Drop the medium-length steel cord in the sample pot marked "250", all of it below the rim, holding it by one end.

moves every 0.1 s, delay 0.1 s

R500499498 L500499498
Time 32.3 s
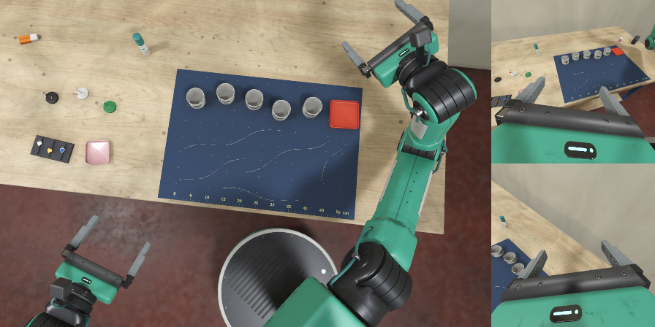C582 R565655343464539585576459551110e620719292 L437677240535549580587514454110e393721142

R500496498 L500496498
R500488498e501490500 L500489499e500491501
R500481498e500482500 L500482499e501483500
R501478498e499480500 L500479498e501480499
R500480498e499482499 L500481498e501482499
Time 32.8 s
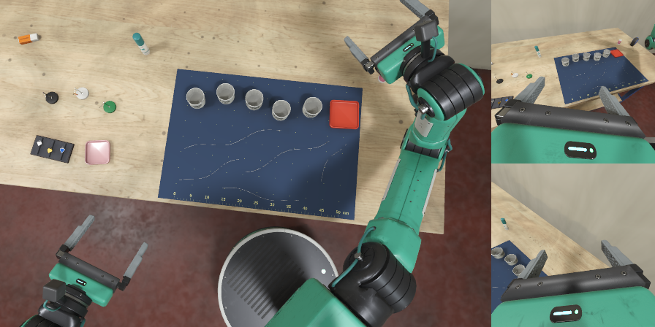C582 R565649343464539585576459551110e620715292 L436671240535549580587514454110e393716143

R500487498e500488499 L500487498e501488499
R500495499
R500498499
hold
hold
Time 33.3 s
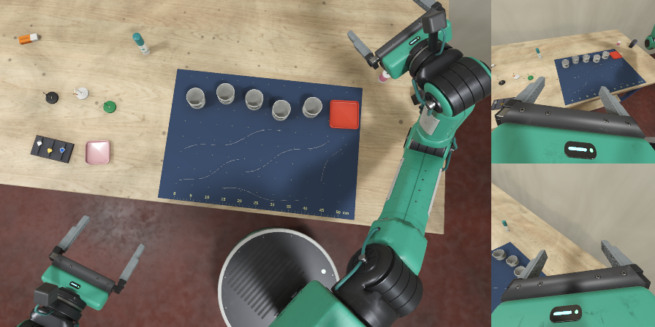C582 R565645343464539585576459551110e620709292 L436667240535549580587514454110e393711142

hold
R496500498500499500494
R490501498499498500487
R481503497497496500500
R472506495495494501494
R463510492493492501500
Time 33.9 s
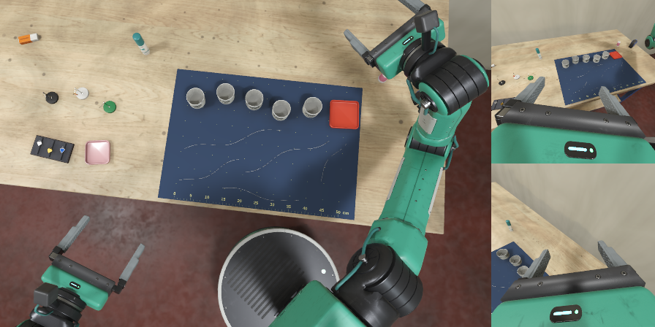C582 R560646343461541583574460554097e620708293 L436667240535549580587514454110e393711142

R455511488493491501493
R451513484493490501500
R450514480492490501494e495486509
R452515476492490501500e491488510
R454516472493490501493e490492509
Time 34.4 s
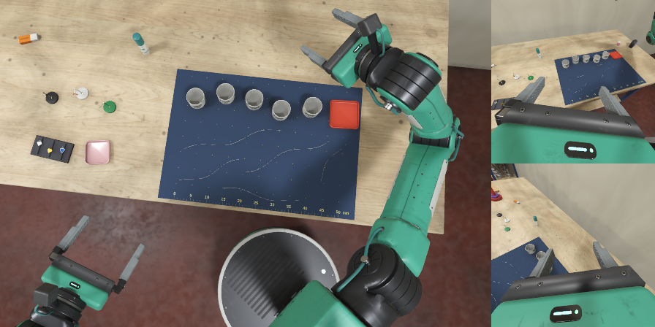C582 R536654337448551569564471571078e619700297 L436667240534549580587514454110e393711142

R455518468493490501500e484497510
R459519466492490501493e477504510
R460521464492490501500e472511510
R462522462492490501494
R466523461492490501500
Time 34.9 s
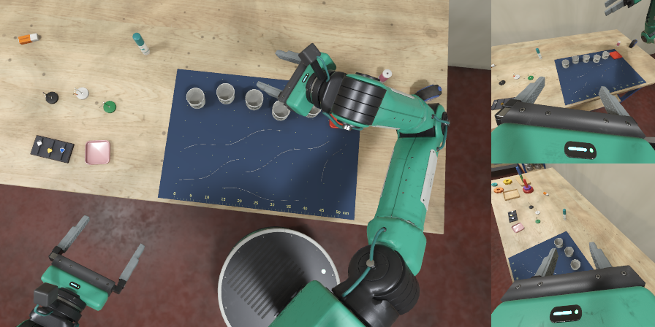C582 R512665321437559550551483584064e610700302 L436667240534549580587514454110e393711142

R469524461493490501493
R472527461493490501500
R474529460492490501494
R476532461494491498500e477524496
R479534463496492495494
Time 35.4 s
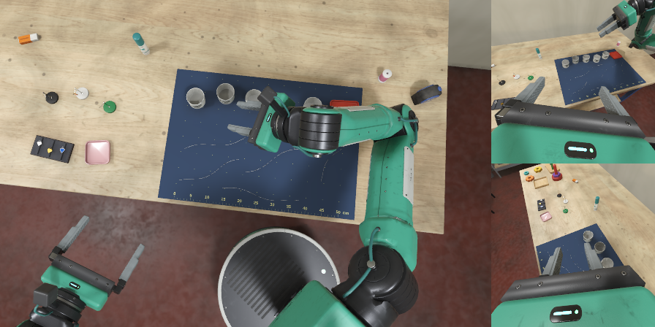C582 R494680300428564528534497594045e597710303 L436667240535549580587514454110e393711142

R483537464497492492500
R486540466498493491493
R488542469499493490500
R490545472499493490500
R492546475498493490500
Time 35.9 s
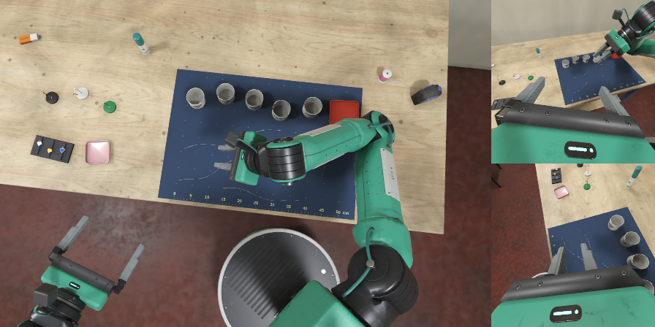C582 R485702281436575515520497598032e586719301 L436667240535549580587514454110e393711142

R494546478498493490500
R497546482499493490500 L501499499
R499544486499493490500e498515489
R500539490499493490500
R501534492499493491500
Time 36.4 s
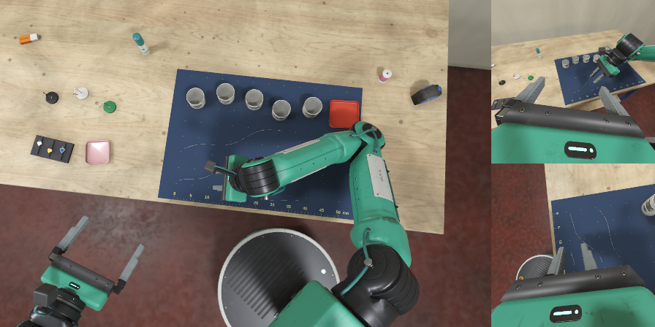C582 R481728271450587505507498600032e583728295 L436667240535549580587514454110e393711142

R501529495499494492500
R502524497499495493500
R502519497499496494500
R502515498500498496500
R501510499500499498500
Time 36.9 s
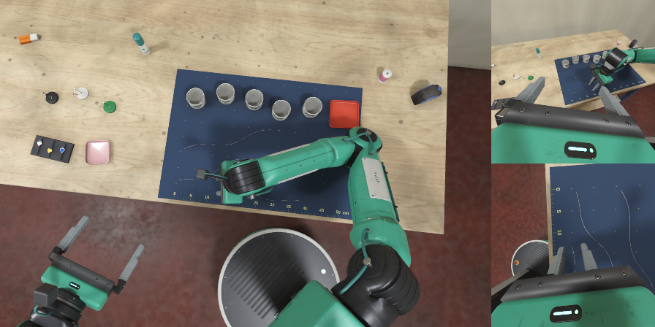C582 R482744268464593499495500600032e583731293 L436667240535549580587514454110e393711142

R501505499
R501502499
hold
hold
hold
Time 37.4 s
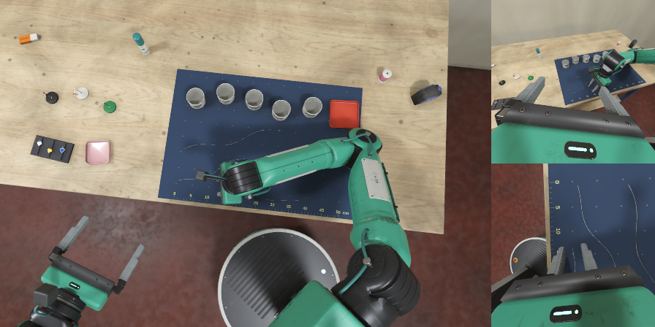C582 R482747268465594498495500600032e583732293 L436667240535549580587514454110e393711142

hold
hold
R501498499
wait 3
R501500499500500500497
R501502499
R501504499
R502504498500500500497
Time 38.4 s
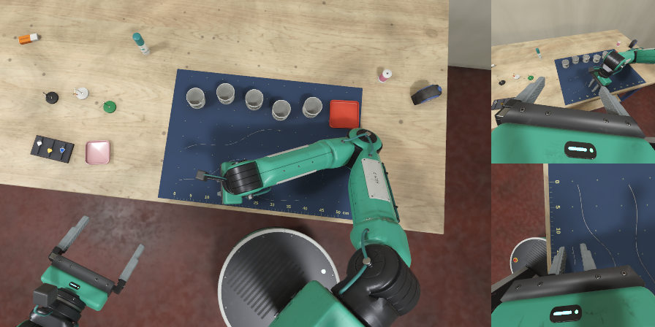C582 R482748268465594498495500600029e584732293 L436667240535549580587514454110e393711142

R502504498
R501504499500500500497
R501504499
R501504499500500500497
R500504499
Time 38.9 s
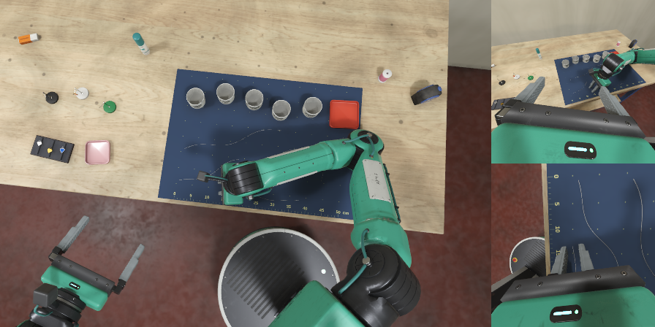C582 R482750268466594498495500600023e585732292 L436667240535549580587514454110e393711142

R500504499501500500497
R501499499500500500500
R501499499499500500497
R500499499500500500500
R500499499500500500497
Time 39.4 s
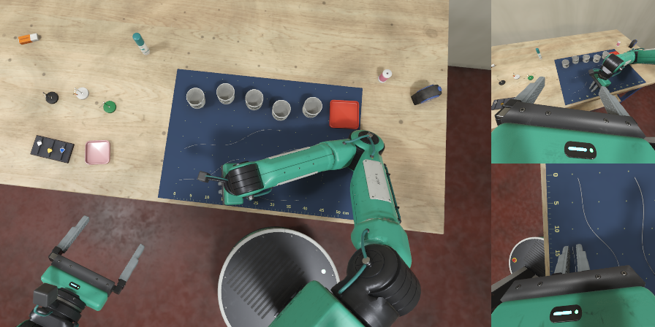C582 R483751268465594498495500600014e586733292 L436667240535549580587514454110e393711142

hold
R501499499500500500497
hold
R501500499501499500503
R500500500501499500497
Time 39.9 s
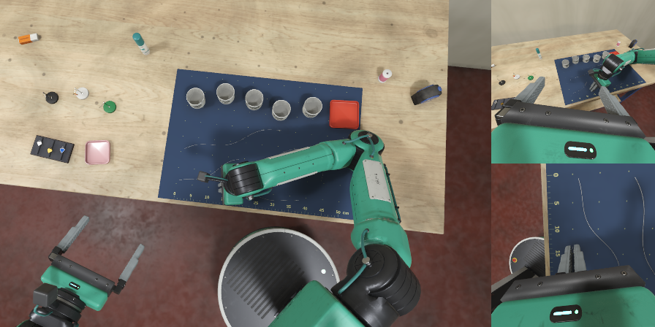C582 R482751267466594498495500600005e585733292 L436667240535549580587514454110e393711142

R500500500500500500497
hold
hold
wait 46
R501500499
R501496499
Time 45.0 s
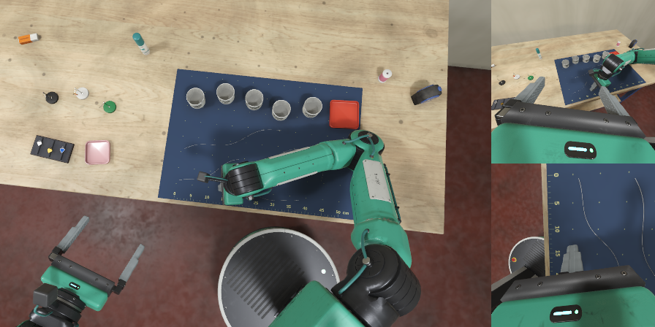C582 R482751268466594498494500600000e585733292 L436667240535549580587514454110e393711142

R502492500
R506486504
R511480509
R514479510
R514481509
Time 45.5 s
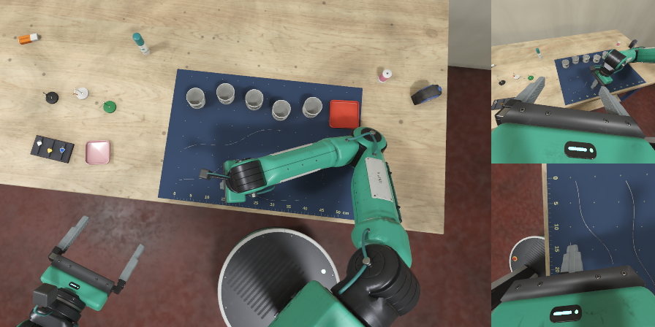C582 R485745270466594498494500600000e587730294 L436667240535549580587514454110e393711142

R509488505
hold
hold
hold
R497502497500500498509
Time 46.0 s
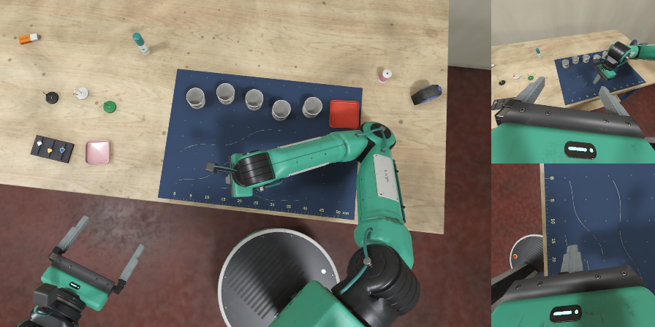C582 R489740272466594498494500600000e590726296 L436667240535549580587514454110e393711142

R494505495500500496500
R491509493501500494500
R490512491501500494500
R491513491500500494500
R493513492500500495500e483502500
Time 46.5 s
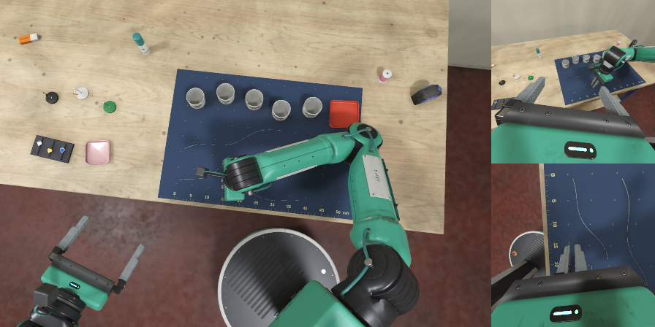C582 R485744270473596499494500600008e581729295 L436667240535549580587514454110e393711142

R495512495500500496500e490496504
R497508497e494495504
R499504498e498497502
hold
hold
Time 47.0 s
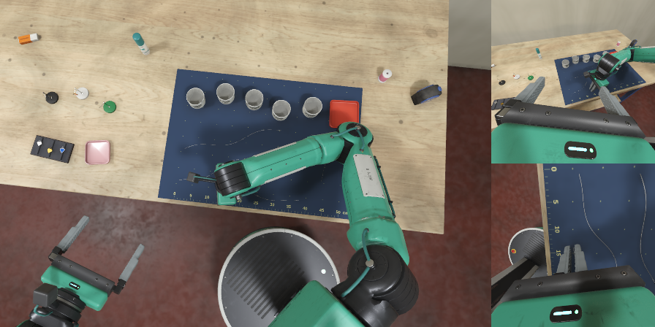C582 R482750268479598498494500600008e576728296 L436667240535549580587514454110e393711142

hold
R501501499
R501503499
R501503500
R501502500
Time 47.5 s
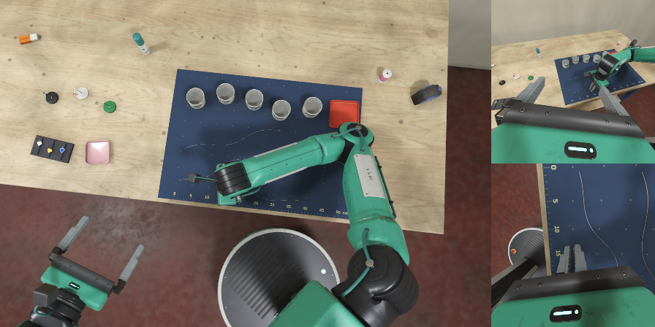C582 R482751267479598498494500600008e577728296 L436667240535549580587514454110e393711142

R500501499
R500501499
R500502499
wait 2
R500501499
R500501499500500500497
hold
